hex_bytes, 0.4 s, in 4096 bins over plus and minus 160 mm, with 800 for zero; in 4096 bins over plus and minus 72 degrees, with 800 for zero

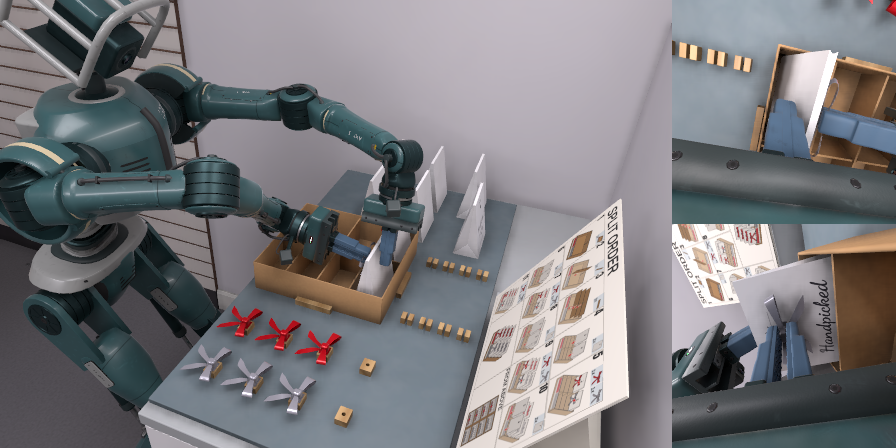R 63 652 872, 90 19 -39, -17 98 8, 7. L 107 651 855, -10 97 -23, -92 0 39, 0. Base. Camera 778, 1 55 83, 100 -1 0

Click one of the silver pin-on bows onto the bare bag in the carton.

7FE7FF85B800800800F087FE829802800800800FEF800800800
